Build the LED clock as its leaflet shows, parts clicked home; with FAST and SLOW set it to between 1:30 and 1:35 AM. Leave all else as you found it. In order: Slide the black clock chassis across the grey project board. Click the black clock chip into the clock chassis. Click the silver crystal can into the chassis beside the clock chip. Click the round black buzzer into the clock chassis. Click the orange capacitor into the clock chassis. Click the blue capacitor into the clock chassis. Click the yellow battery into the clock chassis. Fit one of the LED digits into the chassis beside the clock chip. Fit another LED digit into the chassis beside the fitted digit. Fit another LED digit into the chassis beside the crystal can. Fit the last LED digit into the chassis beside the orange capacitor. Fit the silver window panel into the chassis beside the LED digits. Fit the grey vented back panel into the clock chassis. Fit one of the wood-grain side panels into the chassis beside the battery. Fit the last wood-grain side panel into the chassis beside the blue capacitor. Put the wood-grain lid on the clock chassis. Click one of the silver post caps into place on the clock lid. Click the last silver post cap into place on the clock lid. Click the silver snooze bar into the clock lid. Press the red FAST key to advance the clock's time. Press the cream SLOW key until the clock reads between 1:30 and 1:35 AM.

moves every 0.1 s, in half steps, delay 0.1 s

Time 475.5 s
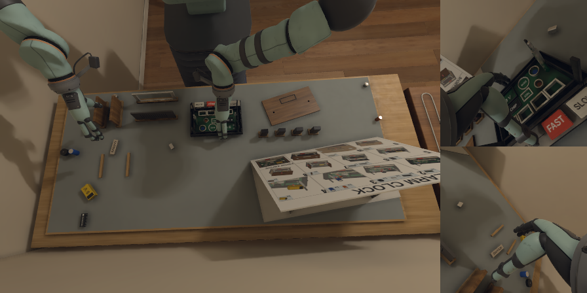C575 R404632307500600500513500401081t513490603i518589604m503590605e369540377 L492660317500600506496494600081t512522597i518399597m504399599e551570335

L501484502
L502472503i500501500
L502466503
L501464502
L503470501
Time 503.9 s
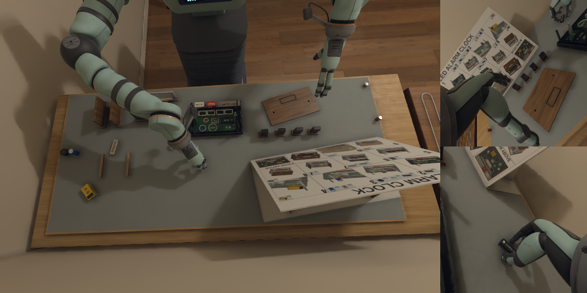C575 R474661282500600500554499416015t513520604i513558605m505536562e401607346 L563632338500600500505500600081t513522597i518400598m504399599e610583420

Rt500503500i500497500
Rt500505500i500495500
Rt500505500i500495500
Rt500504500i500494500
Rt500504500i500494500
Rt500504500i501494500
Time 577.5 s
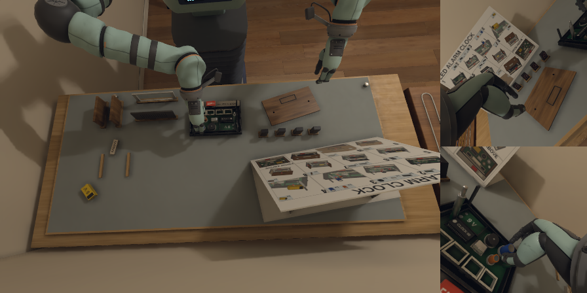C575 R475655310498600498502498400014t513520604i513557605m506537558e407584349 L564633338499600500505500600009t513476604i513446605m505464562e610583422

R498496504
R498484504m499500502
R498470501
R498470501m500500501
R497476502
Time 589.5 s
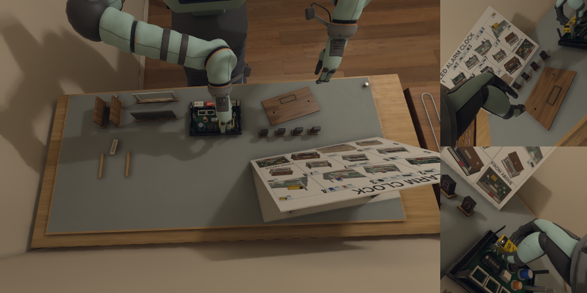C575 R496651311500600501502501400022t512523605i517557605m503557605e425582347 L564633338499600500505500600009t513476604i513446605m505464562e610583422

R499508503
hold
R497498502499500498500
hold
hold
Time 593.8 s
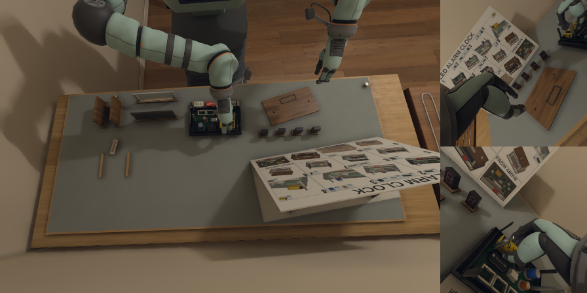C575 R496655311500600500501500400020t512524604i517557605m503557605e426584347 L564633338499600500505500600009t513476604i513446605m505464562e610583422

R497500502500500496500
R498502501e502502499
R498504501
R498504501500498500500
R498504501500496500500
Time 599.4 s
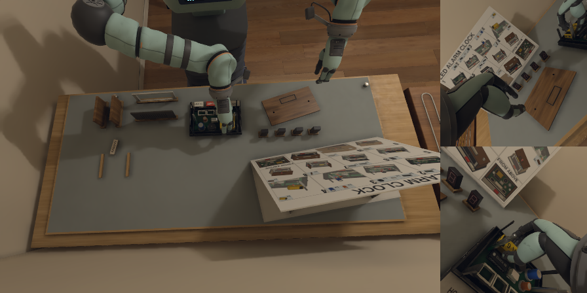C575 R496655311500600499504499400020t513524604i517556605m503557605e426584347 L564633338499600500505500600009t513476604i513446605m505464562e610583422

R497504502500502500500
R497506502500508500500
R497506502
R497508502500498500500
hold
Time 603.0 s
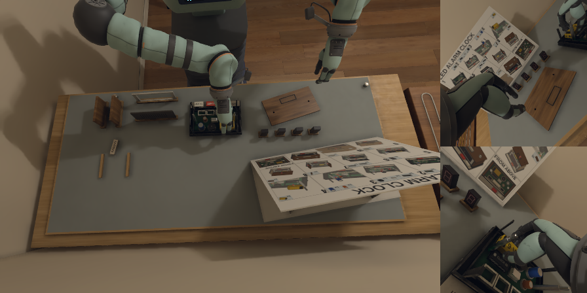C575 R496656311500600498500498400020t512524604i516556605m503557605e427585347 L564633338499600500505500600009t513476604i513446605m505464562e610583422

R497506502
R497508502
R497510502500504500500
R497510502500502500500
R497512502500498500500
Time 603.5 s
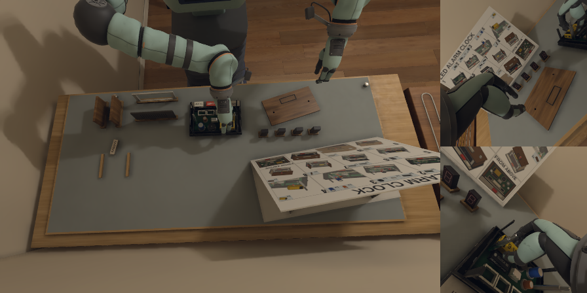C575 R496656311500600498500498400020t512524604i515556605m503556605e427585347 L564633339499600500505500600009t513476604i513446605m505464562e610583422

R497512502500500500500
R497514502499504503500t505531486i502479492m501489496
R498514501499502503500
hold
hold
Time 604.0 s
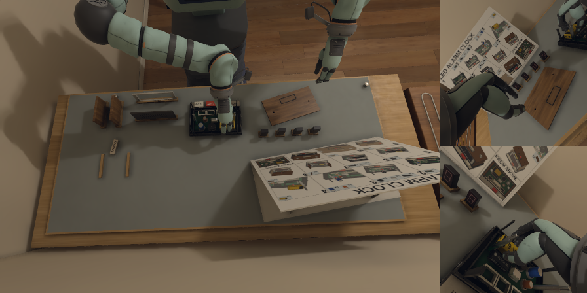C575 R496656312499600498500498400020t512524604i518556605m503557605e427585347 L564633339499600500505500600009t513476604i513446605m505464562e610583422

hold
R498512501
R498508501
hold
R499506503
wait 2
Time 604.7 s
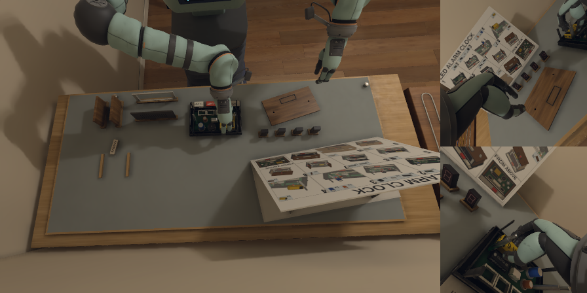C575 R496656311499600498500498400020t512524604i518556605m503557605e427585347 L564633338499600500505500600009t513476604i513446605m505464562e610584422

R499502503t505537481i498475489m501487495
R499498503t504530487i498480493m501490496
Rt501511497i499493498m500496499
Rt500499500i500501500m499500500
Rt500499500i501501500m499501500
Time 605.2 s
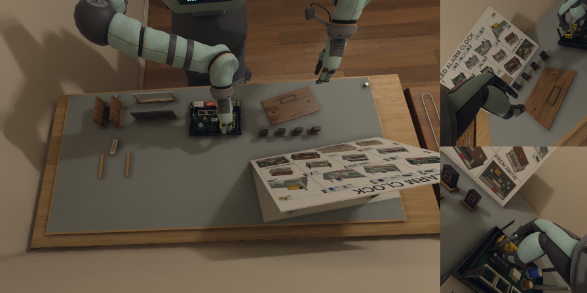C575 R496656311499600498500498400021t512523604i518557605m503557605e427585347 L564633338499600500505500600009t513476604i513446605m505464562e610584422

Rt501498500i501502500m500502500
Rt501498500i500502500m500502500
R497498502t501494500i500504500m500505500
Rt501493500i500504500
Ri500502500m501502500
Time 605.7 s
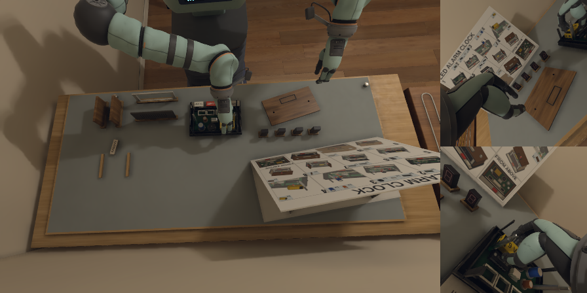C575 R496656312499600498500498400030t512519604i518561606m503562606e427584347 L564633338499600500505500600009t513476604i513446605m505464562e610583422

Rt501496500m501499500
Ri499499500
hold
hold
R499490503t500500501
R499482503
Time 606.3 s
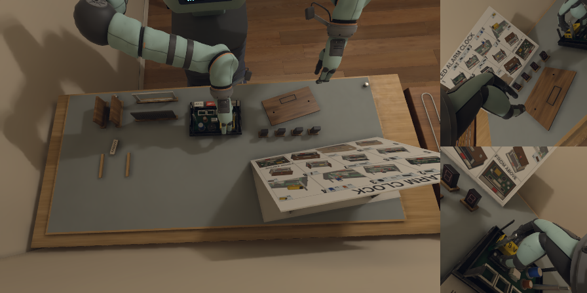C575 R496656312499600498500498400034t513515604i518562606m504562605e427584347 L564633338499600500505500600009t513476604i513446605m505464562e610583422

R497478502496500498500t500502500
R497476502493500497500
R498484504495500499500
hold
hold
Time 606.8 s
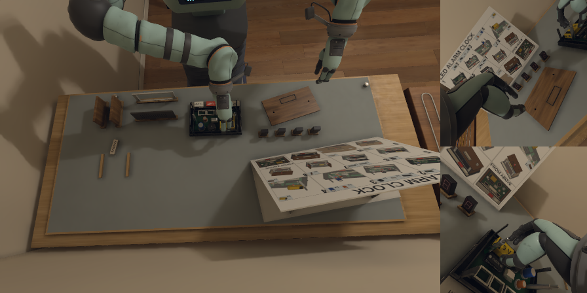C575 R496651312500600494500494400033t513517604i518562605m504562605e426582348 L564633338499600500505500600009t513476604i513446605m505464562e610583422

hold
R498496501
R498500501503500501500
R498506501
R500512500504498500500
R499514498507498500500
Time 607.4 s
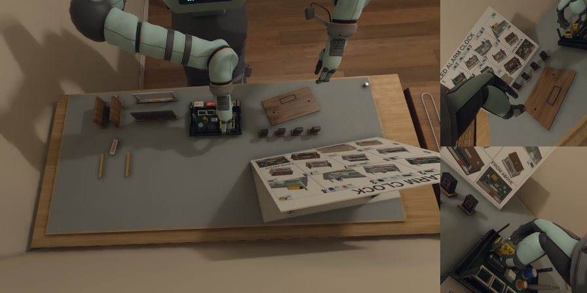C575 R496653311500600496500496400033t513517604i518562605m504562605e427582347 L564633338499600500505500600009t513476604i513446605m505464562e610583422

R497508499
hold
hold
Rt499503500i500497500m500497500
Rt499505500i500494500m500495500
Rm500495500
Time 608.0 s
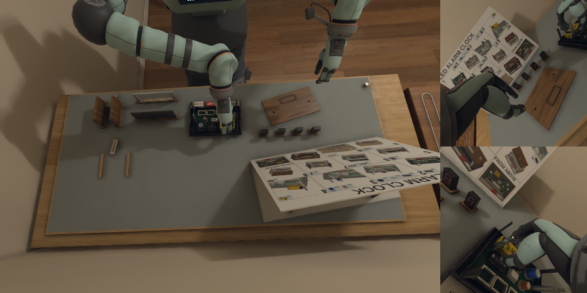C575 R496655311500600499501499400030t513518604i517560606m504560605e426584347 L564633338499600500505500600009t513476604i513446605m505464562e610583422

Rt500504500i500494500m500494500
Rt500499500i500499500m500494500
Rt501504499i500497499m500499499
Rt501511497i500493497m500498498
Rt501517496i500490497m500496498
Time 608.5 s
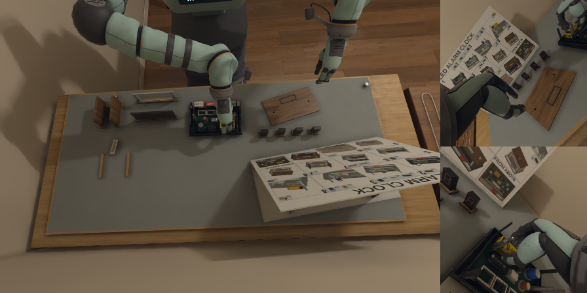C575 R496655311500600499501499400023t513520604i518556605m504556606e426584347 L564633338499600500505500600009t513476604i513446605m505464562e610583422

Rt501516496i500490497m500495498
R499498503i499489497
Ri499489497m500494498
hold
hold
R499498503500502504500
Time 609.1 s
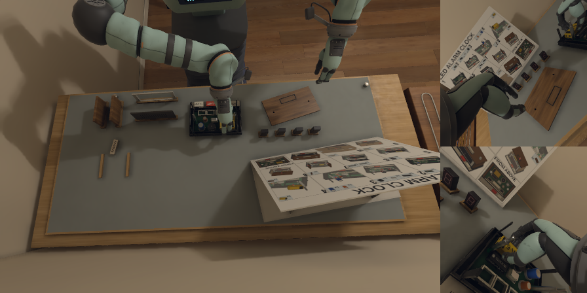C575 R496655311500600499501499400021t512522604i517555605m503556605e427584347 L564633338499600500505500600009t513476604i513446605m505464562e610583422

R500498504499504510500
R500498504
hold
R498500504
R498502504500498500500
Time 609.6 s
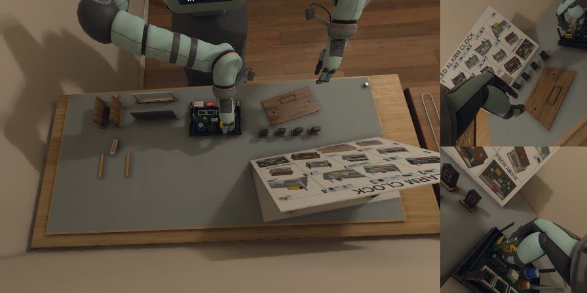C575 R497655311495600499499499400021t512522604i517555605m503556605e429584347 L564633338499600500505500600009t513476604i513446605m505464562e610583422

R498502504500500500500
R498502504500504500500
R498504504
R498504504502500499500
R498504504502498499500
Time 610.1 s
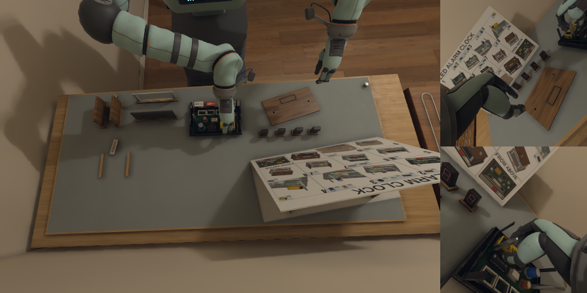C575 R497655311495600498498498400021t512522604i517556605m503556605e430584347 L564633338499600500505500600009t513476604i513446605m505464562e610583422

R498506504
R498506504
R498506504
hold
hold
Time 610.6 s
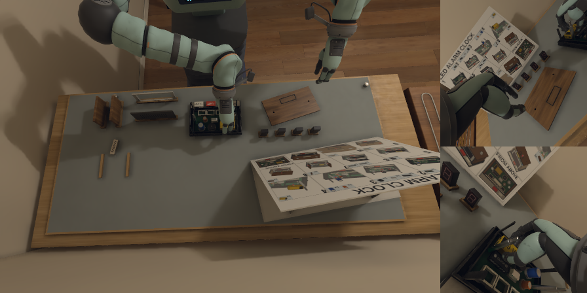C575 R497656311495600499499499400021t512522604i517556605m503556605e430584347 L564633338499600500505500600009t513476604i513446605m505464562e610583422

hold
R498506504t503525491i500482494m500491497
R498508504t505536482i499474488m500487494
Rt505537481m501486494
Rt504529488i498479492m501489496
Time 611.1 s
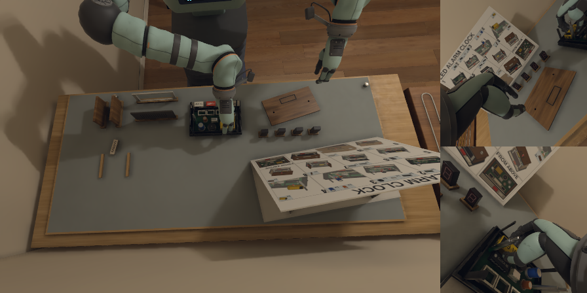C575 R497656311495600499499499400020t512524604i519555605m503556605e430585347 L564633338499600500505500600009t513476604i513446605m505464562e610583422

R498502504t501510497i499493498m500496499
R498498504t500499500i500501500m499500500
Rt500498500i501501500m500501500
R498498504t500498500i500501500m500502500
R498490504t500497500i500502500m500502500
R498484501499500498500t500496500i500503500m500503500
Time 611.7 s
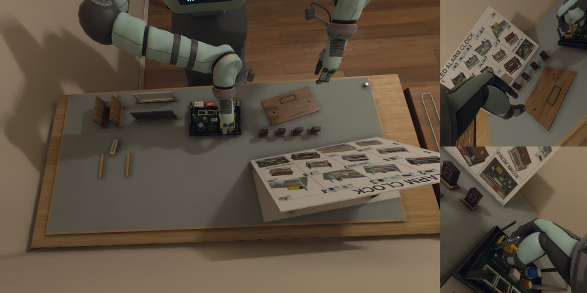C575 R497656311495600499499499400024t512521604i518558606m503559605e430584347 L564633338499600500505500600009t513476604i513446605m505464562e610584422

R498476501494500494500
R497474499490500492500i500502500
R494482483489500493500
R494492466489500497500
R497502476493500500500
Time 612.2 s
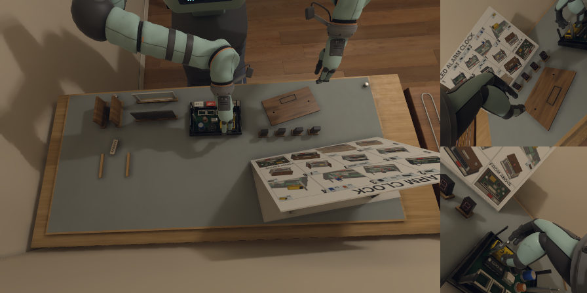C575 R497651309500600493499493400031t512518604i518561606m503562605e427582347 L564633338499600500505500600009t513476604i513446605m505464562e610583422

R499508494t501499501
R498508501497500499500
R498508504
R497510502
R498516501
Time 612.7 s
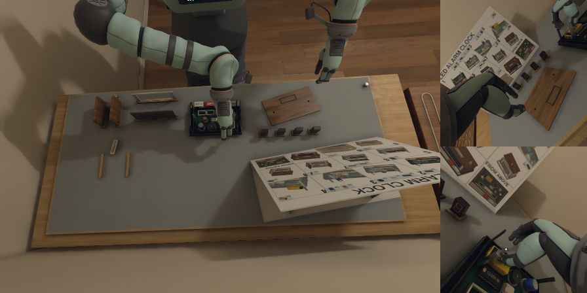C575 R496653306500599489499489401031t513518604i518561606m503562605e427584347 L564633338499600500505500600009t513476604i513446605m505464562e610583422

R497520499
R497522499
R499518498t501497500e508510498
R497520499e508510498
Rt502497501e508510498
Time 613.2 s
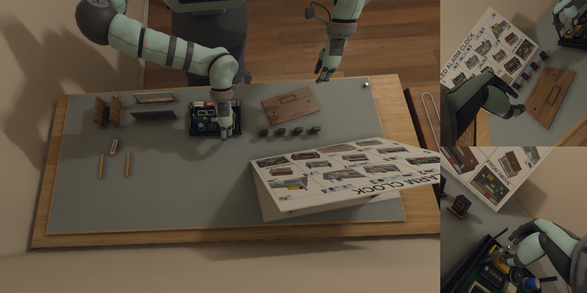C575 R496654306500599490499490401030t511519604i518561606m503562605e428585347 L564633339499600500505500600009t513476604i513446605m505464562e610584421

R497516499t503496502
R497508499
R497498499t503495502
R498486501
R499476503t503495501
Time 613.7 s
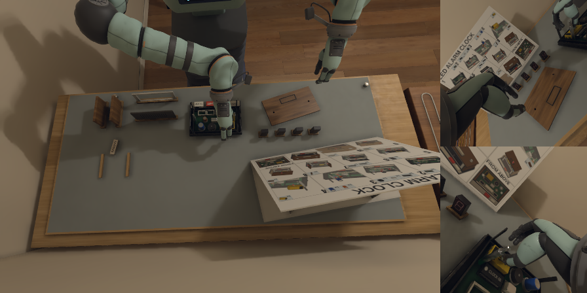C575 R496654306500600490499490400031t512518604i518561606m503562605e428584347 L564633338499600500505500600009t513476604i513446605m505464562e610584421

R498470504t500499500
R496472505t499502499
hold
R498494501
Rt499501500
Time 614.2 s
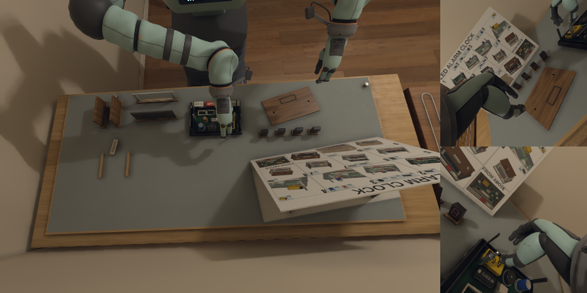C575 R496649306500599489499489401033t513516605i518561606m503562605e427581348 L564633338499600500505501600009t513476604i513446605m505464562e610584422

hold
hold
Li500499500
Lt499504501i500494501m500500504
Lt499514502i501484502m499496519
Lt499525501i503473501m498476537
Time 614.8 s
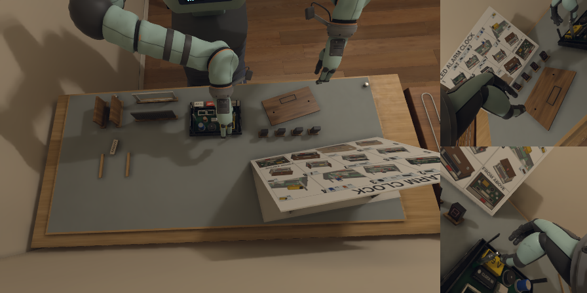C575 R496649306500599489499489401032t513517605i518561606m503562605e427581348 L564633338499600500505500600013t513478605i513442606m505464565e610584422

Lt500529498i502474498m497456536
Lt501522497i504482497m499456522
Lm500469506
Lm501484501
Lm501493500
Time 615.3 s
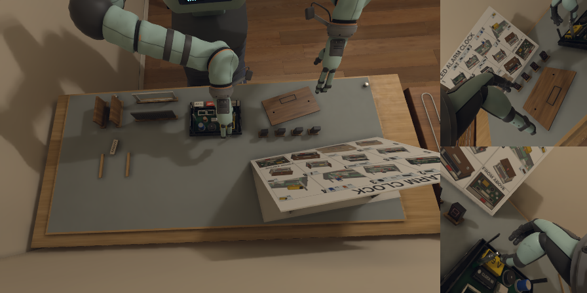C575 R496649306500599489499489401032t513517605i518561606m503562605e427581348 L564633338499600500505500600081t513510603i517412605m503415606e610584422

R499494503 L498494501t500498501i500503501m500503500
R497480502 L497484499t500492501i500509501m500511499
R495464503 L499476494t500489501i500512501m500511500
R489456505502498499500 L500478481500498500500t500489501i500511500m500511500
R481454507 L501484464t500491500i500510499m500512500
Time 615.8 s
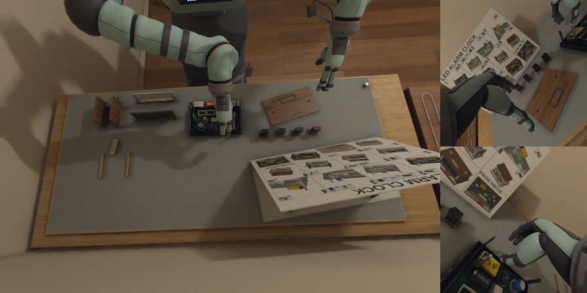C575 R496644306500599489499489401032t513517605i518561606m503562605e426579349 L564630337499600500505500600068t513503604i517422606m504422605e610584421

R472456508503498501500 L503490444499496498500t500494499i500510500m500512500
R466462509 L503496432t500496498i500511500m500512500
R458466512 L504500437499496498500t499492499i500512500m500511500
R449470517503498501500 L504500446499496498500t500489500i500505500m500505500e489506448
R435472521503496501500 L503502456t500488500i500505500m500504500
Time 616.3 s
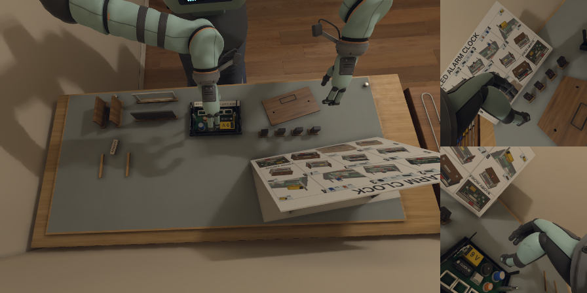C575 R487634308500600491501491400032t513517605i518561606m503562605e417572351 L566629321499600501501499600039t513491604i517439606m504440606e609586407

R425474522503496501500 L500506462499498498500t500497500i500504499m500502499
R420480523 L502512468499496498500t501486497i500513497m500507498
R417486525503498501500 L501518471t500497500i501501500m500501500
R409490527504496500500 L502522476t500497500i501500500m500501500
R398492529505496501500 L502524480497498499500t501487497i500506498m500503499
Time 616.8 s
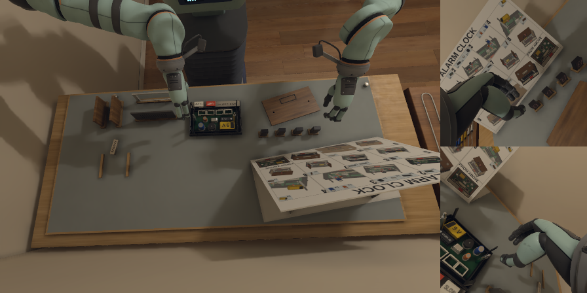C575 R463628315501600493505493400032t513517605i518561606m503562605e390570361 L567634310500600501499499600021t513479604i518445605m504444605e606589397

R394494529504496502500 L501528486t499500501i500497501m500498501
R392498531504496502500 L498534489500498500500t499503501
R394500529505496501500 L499538494500496500500m500497501
R394498529 L501538497
R395498531505498501500 L500530500
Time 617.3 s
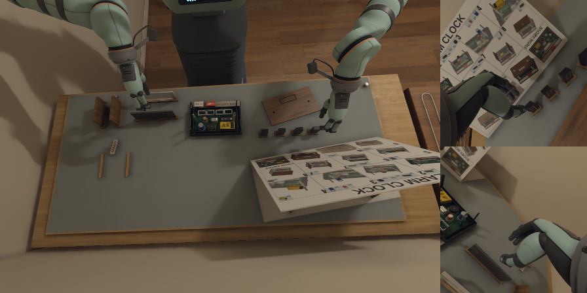C575 R437628322501600496508496400032t513517605i518561606m503562605e368575376 L567643307500600500497500600023t512478604i518443606m504443605e606591394

R397498530505496501500 L498520501
R400500528504496502500
R406500527504496502500 L499500503
R425506522
R444512515503498501500
